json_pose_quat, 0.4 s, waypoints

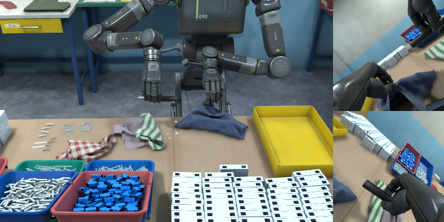R 412 -242 141, 8 1 -100, 100 -1 8, 19, tips 16 26 125, 22 60 125, 5 60 125, -12 59 122, -28 57 109. L 355 -37 90, 55 0 -83, -83 0 -55, 0, tips 16 -45 122, 21 -57 126, 4 -55 123, -12 -52 122, -28 -54 109. Base. Camera 1562 -225 808, -85 1 -53, 2 100 -1
{"right": {"position": [0.412, -0.242, 0.141], "rotation": [0.026, 0.710, 0.703, 0.031], "gripper": 0.019, "thumb": [0.016, 0.026, 0.125], "index": [0.022, 0.060, 0.125], "middle": [0.005, 0.060, 0.125], "ring": [-0.012, 0.059, 0.122], "little": [-0.028, 0.057, 0.109]}, "left": {"position": [0.355, -0.037, 0.090], "rotation": [0.203, -0.678, 0.676, -0.207], "gripper": 0.000, "thumb": [0.016, -0.045, 0.122], "index": [0.021, -0.057, 0.126], "middle": [0.004, -0.055, 0.123], "ring": [-0.012, -0.052, 0.122], "little": [-0.028, -0.054, 0.109]}, "base": [0.000, 0.000, 0.000]}

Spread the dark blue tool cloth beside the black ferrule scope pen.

{"right": {"gripper": 0.004, "thumb": [0.016, 0.041, 0.121], "index": [0.021, 0.051, 0.122], "middle": [0.005, 0.057, 0.124], "ring": [-0.012, 0.057, 0.121]}, "left": {"position": [0.386, -0.039, 0.116], "rotation": [0.158, -0.685, 0.692, -0.164], "thumb": [0.017, -0.055, 0.118], "index": [0.021, -0.047, 0.122], "middle": [0.004, -0.054, 0.123]}}
